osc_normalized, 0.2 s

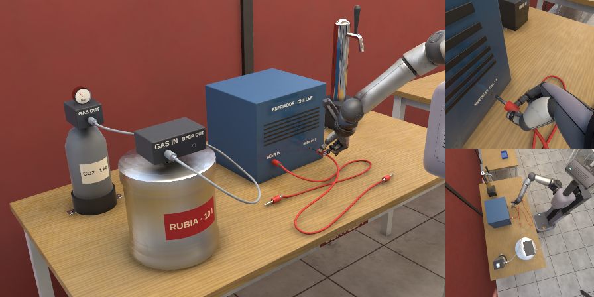R 592 -193 65, 51 46 -72, 5 -86 -51, 5, tips 15 27 104, 13 51 105, 6 38 52, -9 36 47. Base. Camera -375 964 749, 72 -56 -41, -62 -78 -4

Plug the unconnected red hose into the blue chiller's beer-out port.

[0.031, 0.005, -0.010, 0.000, 0.000, 0.000, 1.00, 0.000, 0.000, 0.000, 0.000, 0.000, 0.000, 0.000, 0.000, 0.000, 0.000, 0.000, 0.000, 0.000, 0.000, 0.000]
